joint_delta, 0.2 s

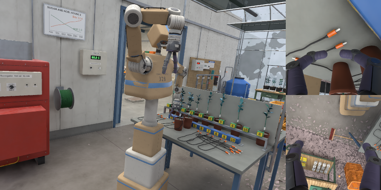R joints -4 147 32 109 -83 59 42, 275 -364 582, 0 0 -100, 0 100 0, 126, tips 0 -74 146, 0 74 147. L joints -50 87 -47 87 12 17 -67, 13 541 60, 10 -27 -96, 91 42 -2, 23, tips 0 20 130, 0 -20 130. Torso joints 678. Base. Camera 648 -1255 625, -49 85 -18, 85 52 9

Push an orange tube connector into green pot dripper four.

R501500501501500500501500 L522459497682419137405501t500501500i500500500 B500500500
